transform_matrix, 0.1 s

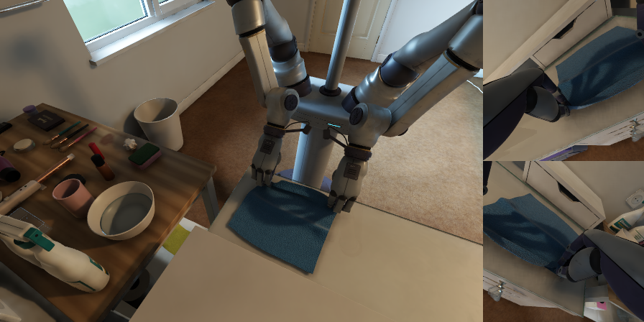R 496 -14 765, 0 0 -100, 100 7 0, 0, tips 15 45 137, 23 60 137, 5 61 140, -12 53 134. L 479 186 768, 2 0 -100, -99 -14 -2, 0, tips 14 -44 137, 23 -54 138, 6 -58 140, -12 -53 134. Camera 924 191 1358, -56 -40 -73, -54 84 -5
right matrix: -0.069 0.998 0.005 0.496 0.998 0.069 -0.001 -0.014 -0.001 0.004 -1.000 0.765; gripper: 0.000; thumb: 0.015 0.045 0.137; index: 0.023 0.060 0.137; middle: 0.005 0.061 0.140; ring: -0.012 0.053 0.134
left matrix: 0.142 -0.990 0.020 0.479 -0.990 -0.142 0.003 0.186 0.000 -0.020 -1.000 0.768; gripper: 0.000; thumb: 0.014 -0.044 0.137; index: 0.023 -0.054 0.138; middle: 0.006 -0.058 0.140; ring: -0.012 -0.053 0.134

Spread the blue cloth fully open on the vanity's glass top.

right matrix: -0.069 0.997 -0.037 0.484 0.998 0.069 -0.003 -0.015 0.000 -0.037 -0.999 0.770; thumb: 0.020 0.078 0.122; index: 0.022 0.044 0.130; middle: 0.005 0.047 0.132; ring: -0.011 0.053 0.134
left matrix: 0.142 -0.990 -0.025 0.467 -0.990 -0.142 -0.002 0.185 -0.002 0.025 -1.000 0.773; thumb: 0.020 -0.076 0.122; index: 0.021 -0.035 0.129; middle: 0.005 -0.043 0.132; ring: -0.011 -0.053 0.134
